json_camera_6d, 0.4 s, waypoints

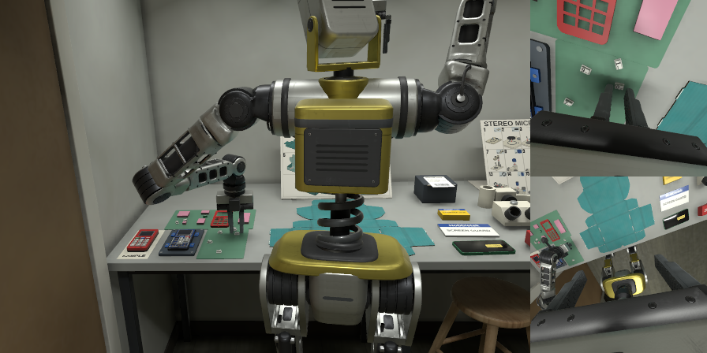R 258 -341 1131, 3 95 31, 98 3 -17, 110. L -89 164 1329, 3 95 31, 100 -3 0, 20. Base. Camera 589, -3 -95 -31
{"right": {"position": [0.258, -0.341, 1.131], "rotation": [0.172, -0.311, 0.935, 0.985, 0.027, -0.172], "gripper": 0.110}, "left": {"position": [-0.089, 0.164, 1.329], "rotation": [-0.012, -0.305, 0.952, 1.000, -0.029, 0.003], "gripper": 0.020}, "base": [0.000, 0.000, 0.000]}

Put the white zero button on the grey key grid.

{"right": {"position": [0.258, -0.341, 1.131], "rotation": [0.171, -0.310, 0.935, 0.985, 0.027, -0.172], "gripper": 0.110}, "left": {"position": [-0.089, 0.171, 1.332], "rotation": [-0.006, -0.306, 0.952, 1.000, -0.013, 0.002], "gripper": 0.020}, "base": [-0.001, 0.000, 0.000]}
